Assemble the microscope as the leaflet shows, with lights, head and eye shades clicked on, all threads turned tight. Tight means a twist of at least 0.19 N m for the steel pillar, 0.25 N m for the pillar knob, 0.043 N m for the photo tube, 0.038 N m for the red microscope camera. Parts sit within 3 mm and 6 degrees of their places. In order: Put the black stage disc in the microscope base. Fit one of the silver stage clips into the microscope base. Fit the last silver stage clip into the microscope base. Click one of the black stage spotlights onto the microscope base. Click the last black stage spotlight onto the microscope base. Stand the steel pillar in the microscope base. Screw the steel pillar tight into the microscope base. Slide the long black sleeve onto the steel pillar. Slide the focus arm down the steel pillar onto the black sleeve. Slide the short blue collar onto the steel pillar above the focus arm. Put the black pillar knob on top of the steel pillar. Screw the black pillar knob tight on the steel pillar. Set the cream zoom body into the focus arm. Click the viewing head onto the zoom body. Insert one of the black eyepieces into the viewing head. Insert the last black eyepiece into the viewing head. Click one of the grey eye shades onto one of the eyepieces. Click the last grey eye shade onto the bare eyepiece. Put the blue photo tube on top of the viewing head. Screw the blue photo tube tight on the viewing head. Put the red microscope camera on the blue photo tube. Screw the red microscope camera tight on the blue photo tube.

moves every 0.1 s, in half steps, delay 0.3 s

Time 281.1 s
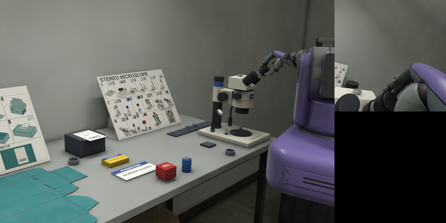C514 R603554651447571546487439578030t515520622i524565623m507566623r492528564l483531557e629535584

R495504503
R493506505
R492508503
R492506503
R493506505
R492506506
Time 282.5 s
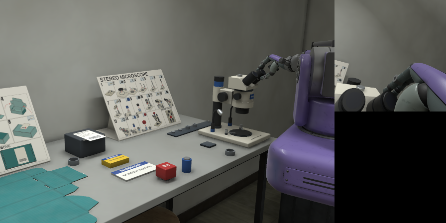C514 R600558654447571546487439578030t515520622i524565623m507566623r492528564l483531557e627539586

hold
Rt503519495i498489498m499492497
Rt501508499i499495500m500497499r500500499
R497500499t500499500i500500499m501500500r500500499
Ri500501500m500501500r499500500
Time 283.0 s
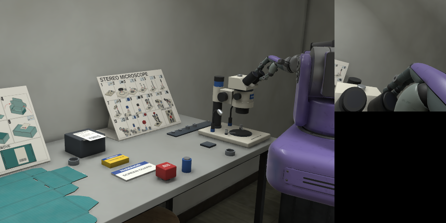C514 R599559655447571546487439578030t515520622i524565623m507566623r492528564l483531557e626540587

Rm500501500r499500500
Rt500500499i500501500m500501500r500500499
Rt500499500i500503500m500502500r500500499
Rt500495500i500510500m500507500r500500502l500500502
Rt500493500i500512499m500511500r500501505
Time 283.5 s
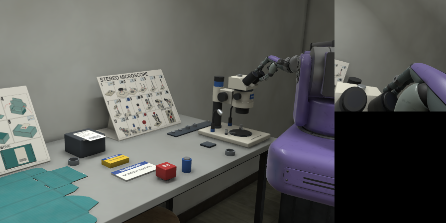C514 R599559655447571546487439578034t515518622i524567623m507568623r492528565l483531557e626540587

Rt500492500i499512499m500512500r500501505l500500508
Rt500496500l500499508
Rt500499500r499501504l500500506
Rt500502500l500500505
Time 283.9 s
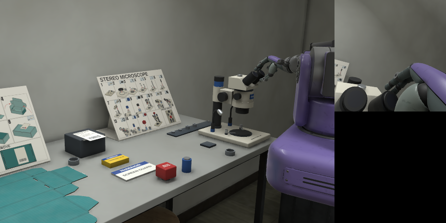C514 R599559655447571546487439578049t515512622i524578623m507577623r492529568l483531559e626540587

Rr499501503l500501502
Rt500502500r500501503l501501502
Rr500501503l501501502
Rr500501503l501501502
R505490494l500501502
R514478485l500501502
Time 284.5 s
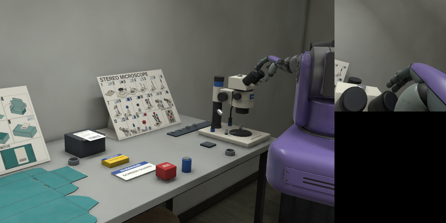C514 R599559655447571546487439578055t515512622i524583623m507582623r492531575l482531567e626540587

R520468469497500499500t501502500i500497501m500499500l500501502
R518466452495502496500t501507499i500495500m500496499r500499498l501500500
R506472431490504492500t500501500i500498500m500499500r500499500l500500501
R489488409485506486500t500505500i500497500m500497500r500499499l501500500
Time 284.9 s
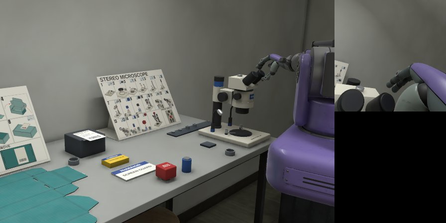C514 R601557653447571546487439579055t515512622i524583623m507582623r491532578l482532570e627539586

R468510396479506480500t500498500i500502500m500501500r500500501l500501501
R450532391474506476500t500498500
R437556400469506473500
R428576416466506468500r500500499
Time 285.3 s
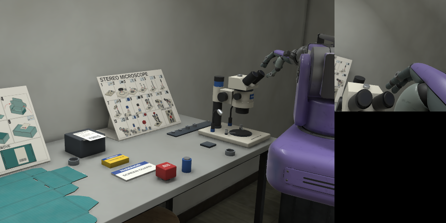C514 R601553638453578542486447583046t515517622i523578623m507579623r491531578l482532570e626531574

R426592437465506466500
R426604456468504466500
R429610466471502469500
R426612470475500474500
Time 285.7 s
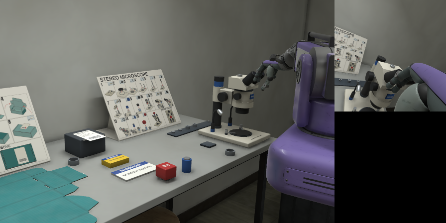C514 R589566619471592526482468593051t515514622i524581623m507581623r491531578l482533570e611529557

R428612469480498477500
R430612468483498482500
R438608470488498486500
R449602474492498491500
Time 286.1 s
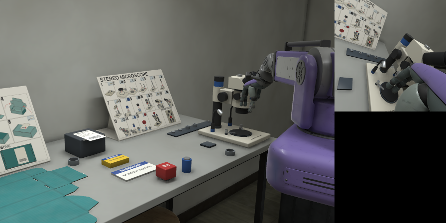C514 R576589612490599508480490597051t515514622i524581623m507581623r491531578l482533570e592538556

R465590480
R479576487496500498500
R490560492
R495542496
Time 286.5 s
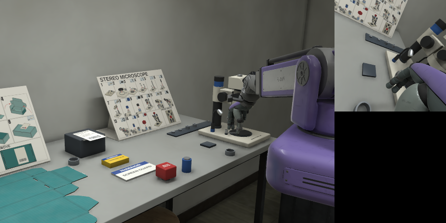C514 R564611606499600501478499598051t515514622i524581623m507581623r491531578l482533570e579553555

R499524498
R502510499
hold
R500498500
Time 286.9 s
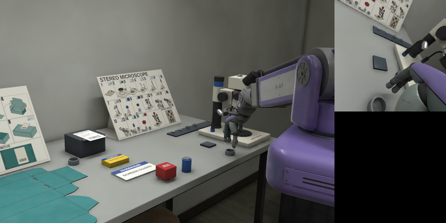C514 R562622605500600500478500598051t515514622i524581623m507581623r491531578l482533570e576563555

hold
hold
hold
R501500502
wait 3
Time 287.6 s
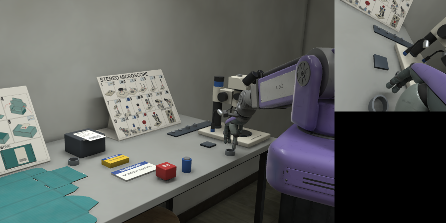C514 R562623605500600499478500598051t515514622i524581623m507581623r491531578l482533570e576564555

R502514499
R502530499502500499500
R500538500
R500534500t500501500i500498500m500499500
R500520500t500505500i500495500m500495500
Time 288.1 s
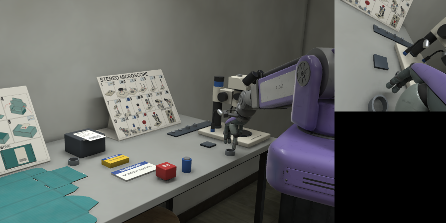C514 R563624605500600499478500598051t515514622i524581623m507581623r491531578l482533570e576565555

hold
R501502497t500503500i500495500m500496500
Ri500495500m500496500
R500500500t500501500i500495500m500496500
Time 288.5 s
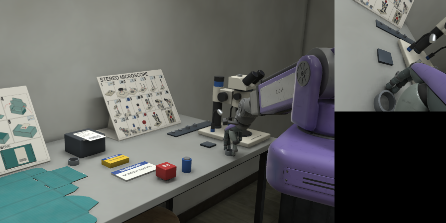C514 R563630605500600500478500598048t515516622i523579623m507579623r491531578l482533570e576571556

Rt500502500i500495500m500496500
Rt500504500i500495500m500496500
Rt500505500i500495500m500496500
Rt499500500i500500499m500496500
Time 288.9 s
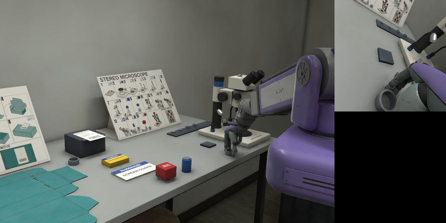C514 R563631605500600500478500598038t515519622i523572623m507573622r491531578l482533570e576571555

Rt500506499i500496500m500499500
Rt501517496i499491498m499495498r500499496l501499498
Rt503526492i498486497m499490496l501499496
Rt503527491i498486496m499488495r500499496l502499496
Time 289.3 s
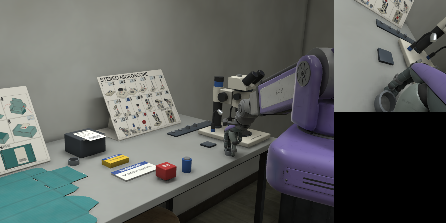C514 R563631605500600500478500598035t515519622i524570623m507570623r491531578l482533570e576571556

R502488499t503527491i498485496m500487495r500499496l502500496
R503468501m500487496r500499496l501500496
R509442503502502503500r500499496l501499496
R518418509504504509500i498485497r500499496l501499496
